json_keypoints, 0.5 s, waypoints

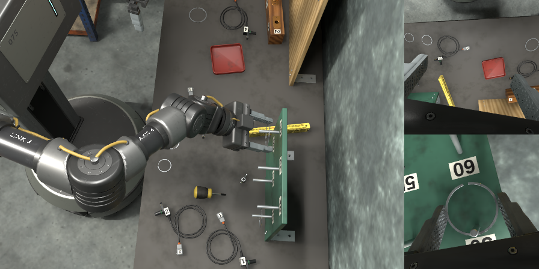R 720 4 227, 80 26 -54, -28 96 3, 67. L 356 152 399, 0 0 -100, 0 100 0, 110. Base. Camera 705 -430 1295, -12 33 -94, 94 34 0
{"right": {"points": [623.5, -26.6, 291.6, 731.9, -37.5, 225.4, 707.5, 45.5, 228.3]}, "left": {"points": [356.5, 151.6, 518.6, 356.4, 216.5, 398.6, 356.4, 86.5, 398.6]}, "base": [0.0, 0.0, 0.000]}

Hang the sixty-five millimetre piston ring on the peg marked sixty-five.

{"right": {"points": [621.8, -27.9, 298.0, 729.8, -36.5, 232.0, 706.5, 42.2, 234.8]}, "left": {"points": [356.4, 151.3, 518.6, 356.3, 216.3, 398.6, 356.4, 86.3, 398.6]}}
